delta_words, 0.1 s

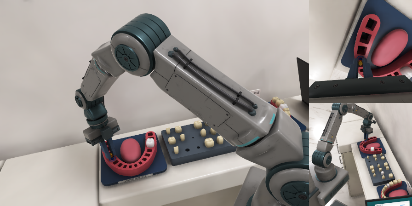R -222 557 602, 12 98 -15, 72 2 69, 11. Base. Camera 627, -6 52 85, 99 11 0

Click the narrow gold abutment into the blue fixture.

R up 1 close 11
